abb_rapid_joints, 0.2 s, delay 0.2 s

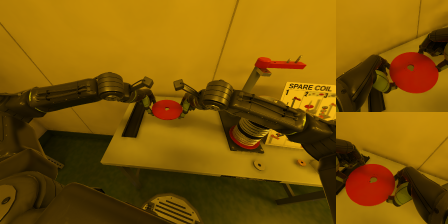R joints 84 21 -77 111 55 -76 88, 453 77 157, -7 37 -93, 99 17 0, 25, tips 13 19 124, 15 75 125, 7 44 69, -10 41 61, -21 40 55. L joints 86 70 -78 134 63 -70 85, 431 196 159, 6 -36 -93, -98 -18 0, 21, tips 13 -22 124, 15 -72 125, 6 -43 71, -10 -41 63, -22 -39 57. Torso joints 283. Base. Head 17 45. Camera 99 26 513, 67 21 -71, 30 -95 0
T_ROB_R: MoveAbsJ [84.0,21.0,-77.3,111.5,54.9,-76.0,87.9], vmax, fine, tool0;
T_ROB_R: g_MoveTo 25.3;
T_ROB_R: Set_thumb [13.2,19.0,123.9];
T_ROB_R: Set_index [14.8,74.8,124.9];
T_ROB_R: Set_middle [6.5,43.7,68.5];
T_ROB_R: Set_ring [-9.5,40.8,61.3];
T_ROB_R: Set_little [-21.5,39.7,55.3];
T_ROB_L: MoveAbsJ [86.4,70.2,-77.6,133.8,63.3,-69.8,84.9], vmax, fine, tool0;
T_ROB_L: g_MoveTo 20.8;
T_ROB_L: Set_thumb [13.3,-21.9,124.4];
T_ROB_L: Set_index [15.0,-72.0,125.2];
T_ROB_L: Set_middle [6.2,-43.4,70.8];
T_ROB_L: Set_ring [-9.9,-40.8,63.1];
T_ROB_L: Set_little [-21.6,-39.4,57.1];
Set_torso [282.7];
Set_base [0.0,0.0,0.0];
Set_head [17.3,45.4];

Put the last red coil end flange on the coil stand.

T_ROB_R: MoveAbsJ [87.1,35.0,-72.1,114.5,67.1,-73.6,75.7], vmax, fine, tool0;
T_ROB_R: g_MoveTo 26.9;
T_ROB_R: Set_thumb [15.1,18.4,124.0];
T_ROB_R: Set_index [14.8,75.5,125.1];
T_ROB_R: Set_middle [6.5,43.6,72.0];
T_ROB_R: Set_ring [-9.5,40.6,63.6];
T_ROB_R: Set_little [-21.0,39.6,57.6];
T_ROB_L: MoveAbsJ [95.2,50.6,-78.6,130.3,63.9,-82.3,99.3], vmax, fine, tool0;
T_ROB_L: g_MoveTo 20.0;
T_ROB_L: Set_thumb [14.7,-22.4,124.6];
T_ROB_L: Set_index [15.1,-71.6,125.2];
T_ROB_L: Set_middle [6.2,-43.5,72.1];
T_ROB_L: Set_ring [-9.8,-40.8,64.5];
T_ROB_L: Set_little [-20.6,-39.4,58.0];
Set_base [0.1,-0.2,0.0];
